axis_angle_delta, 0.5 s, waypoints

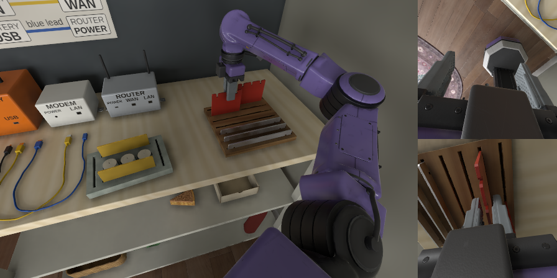R 503 -503 95, 0 0 -100, 91 -41 0, 18. L 511 297 264, 0 0 -100, 0 -100 0, 94. Base. Head -42 46. Camera 110 -54 486, 52 -47 -72, -67 -74 0

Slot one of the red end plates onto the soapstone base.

right position: 0.0 0.0 -0.1; rotation: 0.67 -0.71 -0.21 0.1; gripper: 0.0
left position: 0.0 0.0 0.0
base: 0.0 0.0 0.0
